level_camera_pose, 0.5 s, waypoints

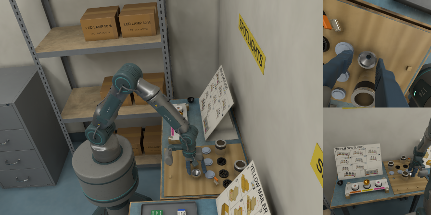R 33 1145 974, -1 100 0, -100 -1 1, 60. Base. Camera 1183, -6 60 80, 99 10 0
R508786494499600500400499501060 B500500500

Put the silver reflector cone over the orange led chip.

R509790493499600499400499501060 B500499500
